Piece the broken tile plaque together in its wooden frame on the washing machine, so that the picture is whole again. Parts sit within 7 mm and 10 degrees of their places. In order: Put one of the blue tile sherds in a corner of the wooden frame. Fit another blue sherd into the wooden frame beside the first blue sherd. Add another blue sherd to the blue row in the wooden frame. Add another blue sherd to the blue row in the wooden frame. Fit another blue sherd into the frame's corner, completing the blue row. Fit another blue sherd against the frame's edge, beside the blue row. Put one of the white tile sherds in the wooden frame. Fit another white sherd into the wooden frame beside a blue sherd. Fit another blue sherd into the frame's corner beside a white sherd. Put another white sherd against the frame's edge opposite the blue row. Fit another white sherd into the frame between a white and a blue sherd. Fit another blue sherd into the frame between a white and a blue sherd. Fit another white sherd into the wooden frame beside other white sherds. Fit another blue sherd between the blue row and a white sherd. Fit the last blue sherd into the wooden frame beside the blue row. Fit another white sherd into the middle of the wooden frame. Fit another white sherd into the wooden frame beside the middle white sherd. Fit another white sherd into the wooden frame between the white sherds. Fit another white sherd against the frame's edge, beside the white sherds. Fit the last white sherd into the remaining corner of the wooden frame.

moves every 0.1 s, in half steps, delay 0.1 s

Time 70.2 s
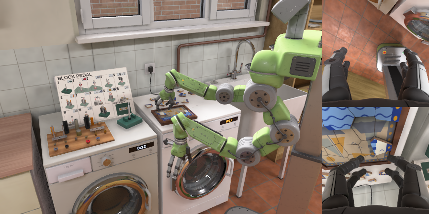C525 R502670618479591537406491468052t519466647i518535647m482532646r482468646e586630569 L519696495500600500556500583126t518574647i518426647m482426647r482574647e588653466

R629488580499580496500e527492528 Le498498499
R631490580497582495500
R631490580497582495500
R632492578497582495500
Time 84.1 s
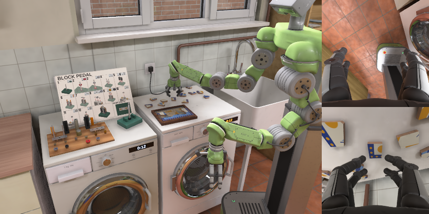C525 R520675680500592539400500499043t518471647i518530647m482529646r482471646e587629618 L557696481500600500506500600126t518574647i518426647m482426647r482574647e631652491

R501524498t500503500i500497500m500498501r500501501
R501518496499500502500t500509500i500491500m500493501r500507501
R501512498t500513499i500487499m500488500r500511500
Rt500512500i500487500m500487500r500513500
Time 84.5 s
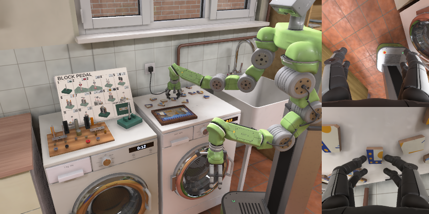C525 R520680679499592539400500498037t518474647i518527647m482527647r482473647e588632618 L557696481500600500506500600126t518574647i518426647m482426647r482574647e631652491

Rt500502498i500495498m500497498r500503498
Rt500507496i500487495m500493496r500507496
Rt500512494i500479491m500488493r500512494
R502498499t500514495m500487494r500513495
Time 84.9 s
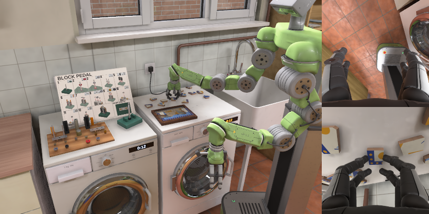C525 R520681679499592539400499498029t518478646i518523647m482515644r482484644e588632618 L557696481500600500506500600126t518574647i518426647m482426647r482574647e631652491

R504490499t500515495i500479493m500490496r500510496
R505474495t500513496i500482494m500498500r500502500
R505460491502498499500t500509498i500488497m500505503r500495503
R509454469501492498500t500507498i500490497m500507503r500493503
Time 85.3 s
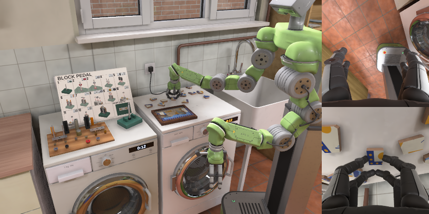C525 R520679679499592539400499498028t518478646i518523646m482506641r482493641e588631618 L557696481500600500506500600126t518574647i518426647m482426647r482574647e631652491

R513458446497486495500i500490498
R523470417496480493500t501508497i500489497m500503501r500498500
R527484397496476491500t501510497i500486496m500498500r500502499
R530496386497474489500t500511497i500484495m500496499r500504498
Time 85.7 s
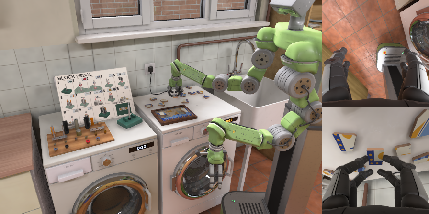C525 R522671669498592538401502489029t518478647i518524647m482513643r482487644e592631613 L557696481500600500506500600126t518574647i518426647m482426647r482574647e631652491

R530502384497472489500t500512496i500482494m500494498r500506498
R528506394497474489500t500513495i500480493m500494497r500506497
R524508407496478491500t500515495i500478492m500494497r500506498
R518508436498486493500
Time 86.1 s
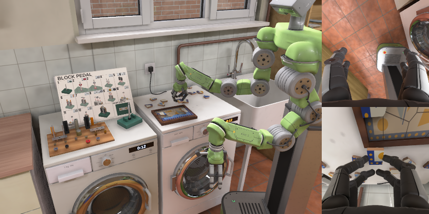C525 R528671647497593536405508470029t519479646i518523647m482507642r482492642e601635602 L557696481500600500506500600126t518574647i518426647m482426647r482574647e631652491

R512508464499492496500
R504506487t500512496i500481494m500499500r500501500
R501504496t500508497i500487496m500505502r500494502
Rt500506498i500489497m500507503r500492503
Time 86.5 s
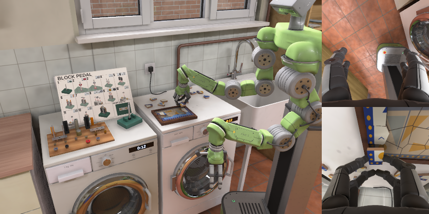C525 R531673638497593536408511464028t519479647i518524647m482507641r482493641e605636598 L557696481500600500506500600126t518574647i518426647m482426647r482574647e631652491

hold
Rt500507498r500497501
Rm500501500
hold
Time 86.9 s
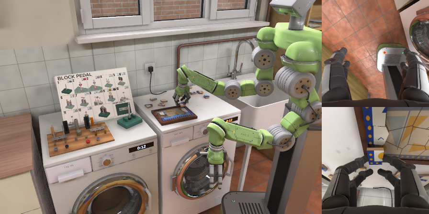C525 R531673638497593536407511464029t519478647i518524647m482513644r482486644e604636598 L557696481500600500506500600126t518574647i518426647m482426647r482574647e631652491

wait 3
R502500501
R502504501
R502508501
R502512499
R502514499
